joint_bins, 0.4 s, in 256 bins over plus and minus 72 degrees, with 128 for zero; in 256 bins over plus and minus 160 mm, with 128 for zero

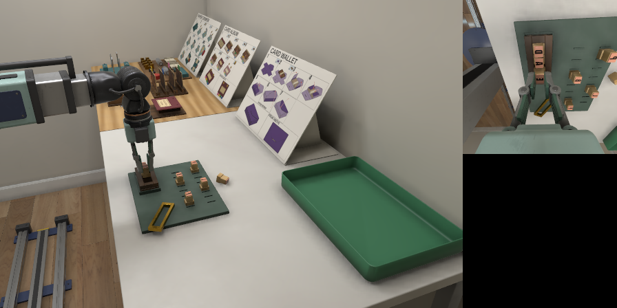R joints 82 88 46 17 0 -88 -82, 121 -519 874, 1 0 -100, 0 -100 0, 15. Torso joints 626. Base. Camera -765 -445 1367, 83 -30 -47, -35 -94 -2

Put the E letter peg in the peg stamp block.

128 126 128 128 128 130 128 19 128 128 128 128
